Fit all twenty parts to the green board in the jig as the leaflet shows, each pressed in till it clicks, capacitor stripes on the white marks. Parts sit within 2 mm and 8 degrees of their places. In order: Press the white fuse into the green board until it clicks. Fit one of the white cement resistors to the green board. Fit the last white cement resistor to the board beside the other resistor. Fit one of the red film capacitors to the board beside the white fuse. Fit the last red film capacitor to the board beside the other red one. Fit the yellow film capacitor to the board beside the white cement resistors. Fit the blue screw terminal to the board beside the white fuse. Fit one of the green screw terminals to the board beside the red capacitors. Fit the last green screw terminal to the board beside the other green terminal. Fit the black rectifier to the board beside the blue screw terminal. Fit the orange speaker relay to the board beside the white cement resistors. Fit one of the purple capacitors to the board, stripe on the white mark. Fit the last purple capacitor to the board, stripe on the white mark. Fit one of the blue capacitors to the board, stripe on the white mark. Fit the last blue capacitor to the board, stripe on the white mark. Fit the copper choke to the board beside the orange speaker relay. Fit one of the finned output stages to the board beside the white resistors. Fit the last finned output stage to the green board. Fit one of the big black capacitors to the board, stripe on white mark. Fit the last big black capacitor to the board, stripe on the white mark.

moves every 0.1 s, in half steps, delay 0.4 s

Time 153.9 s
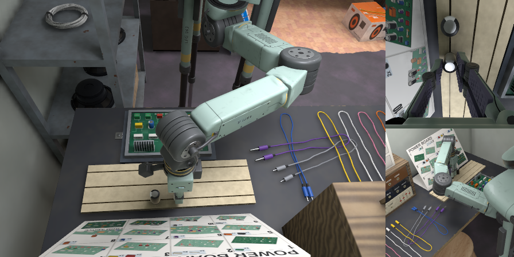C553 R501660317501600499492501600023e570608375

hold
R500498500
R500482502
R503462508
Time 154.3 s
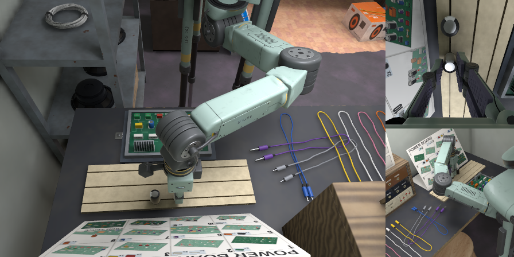C553 R501660317501600499492501600023e570608375

R508438529
R516428555
R524440580
R529462598502500500500
R530482606
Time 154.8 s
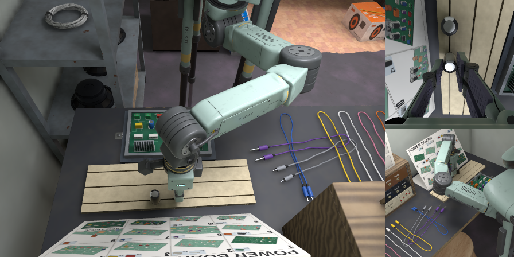C553 R502655318501600499492501600023e571604376

R530492610504502502500
R530500614
R530508608
R527524596
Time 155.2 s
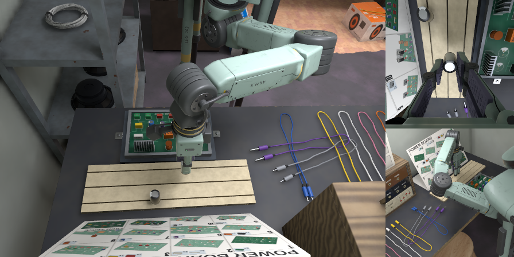C553 R507644335501600498493502600023e583598386

R522542577
R511552545
R505550518
R500536502
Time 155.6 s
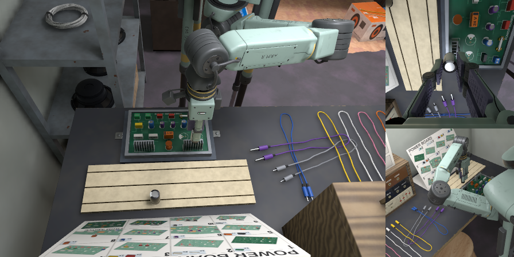C553 R513644358500600498493502600023e595598397

R500520500
R500508500
hold
hold
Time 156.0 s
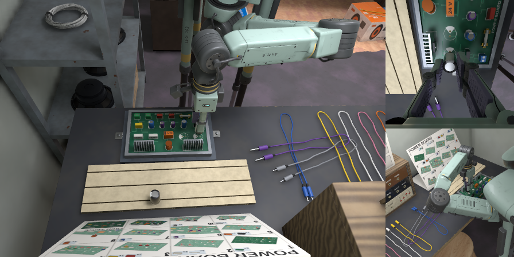C553 R515654366500600500493500600023e599602399

hold
R500500500502500502500
R500500498
R500504498
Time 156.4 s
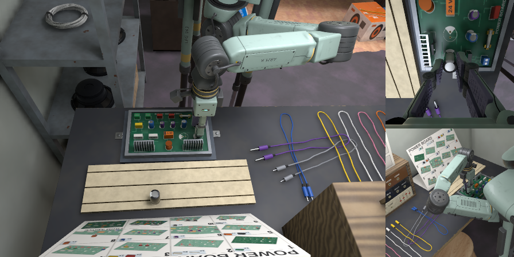C553 R515656366500600500493500600023e599602399

R500506500
R500510500
R500510500
R500512500
R500512500
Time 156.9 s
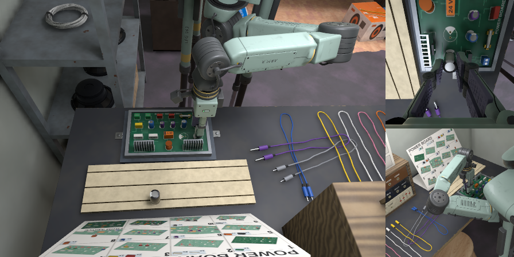C553 R515656366499600501493499600023e599603399

R500512500
R500516500
hold
hold
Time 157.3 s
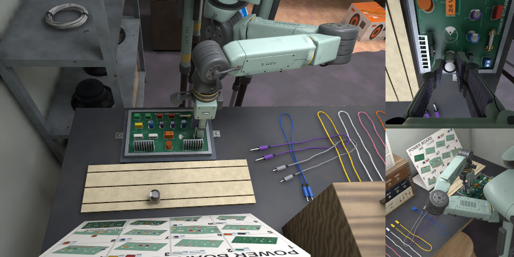C553 R515658366499600501493499600023e600604398

R500508500
R500502500
R500500500
hold
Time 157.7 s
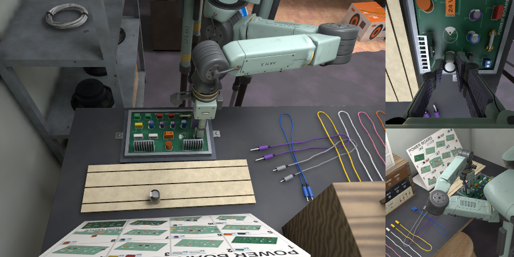C553 R515658366499600500493500600023e600604398

hold
R500500500502500500510
R500500500502500500508
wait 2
R500492500
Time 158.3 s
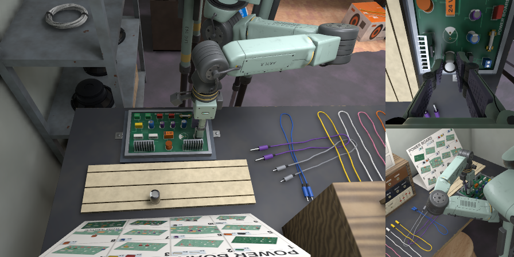C553 R515658366499600500493500600023e599604398

R500476500
R497456492
R491438481
R477442458
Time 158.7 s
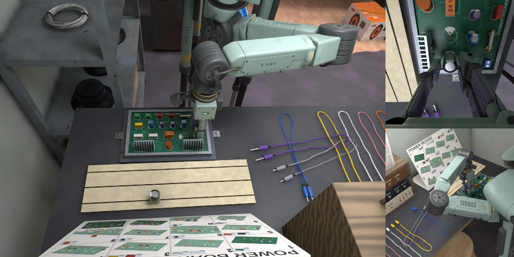C553 R515658366499600501493499600031e599604398

R459466431
R450490413
R447500408498500498500
R447500408
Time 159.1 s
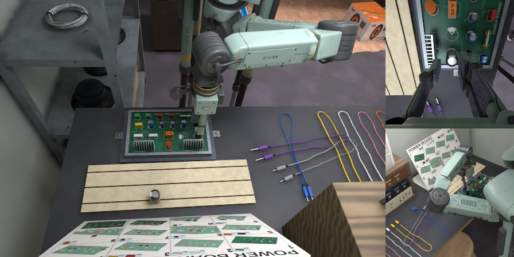C553 R514648363499600501493499600031e596599396

R447500408
R447504408496498500500
R447506408
R450512411
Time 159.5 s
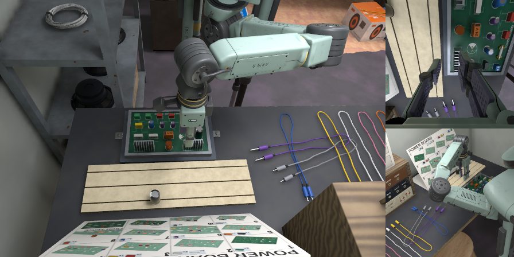C553 R504645346500600502493498600031e581598384

R456524421
R468534440
R481540463
R491538483
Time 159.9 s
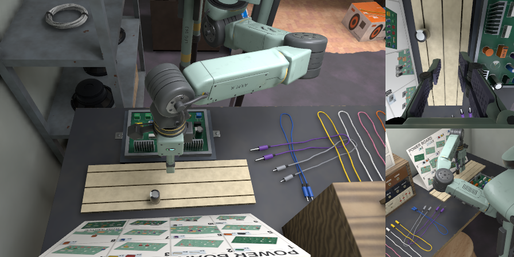C553 R493646327500600501492499600031e564600375

R498526494
R500514500
hold
hold
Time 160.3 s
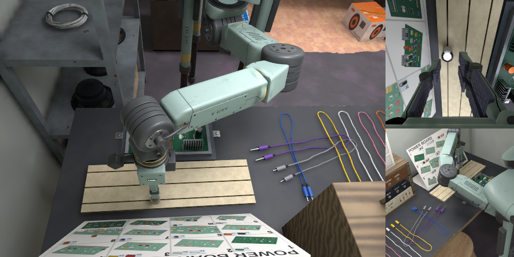C553 R487652316500600501492499600031e557604371

hold
R500516500
R500528500498500502500
R500528500
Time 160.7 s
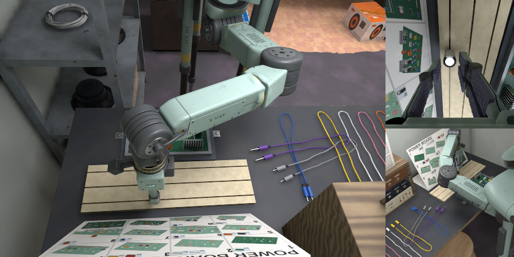C553 R487655316500600500492500600031e557605371

R500516500
R500508500
hold
hold
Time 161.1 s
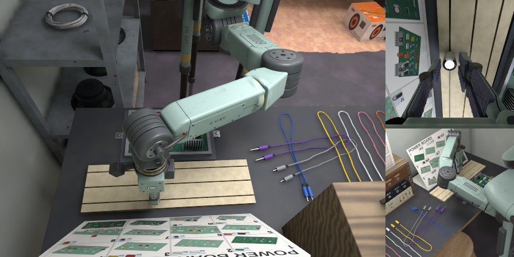C553 R487659316499600499492501600031e559607370

hold
R500500500500500500469
hold
hold
hold
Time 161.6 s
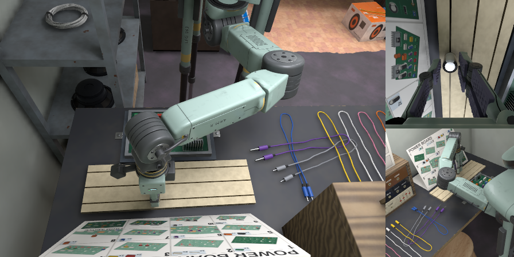C553 R487660316499600499492501600031e559608370

hold
hold
hold
hold
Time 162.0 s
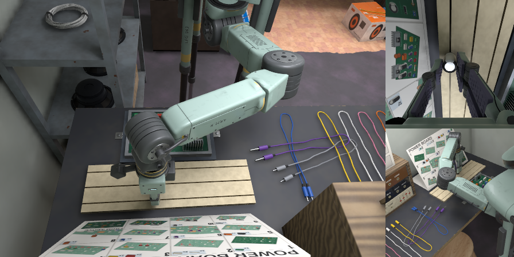C553 R487660316499600499492501600024e559608370

hold
hold
R500492500
R500478502
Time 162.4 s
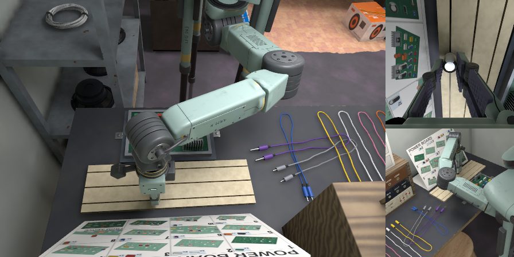C553 R487660316499600499492501600023e559608370

R503456512
R510438529
R518434551
R527446574502500500500
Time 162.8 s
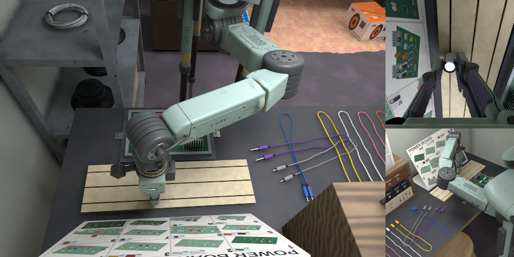C553 R487658316499600499492501600023e559607371

R530466588
R533482594
R535492596504502498500
R535498598
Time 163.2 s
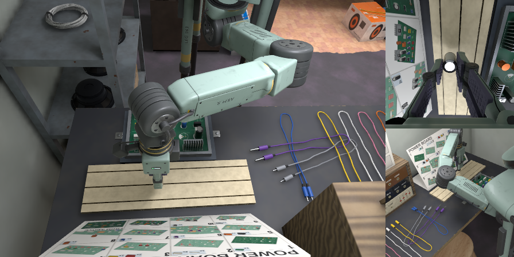C553 R490646326499600498492501600023e565600375

R535502596
R535506598
R530520588
R523538569
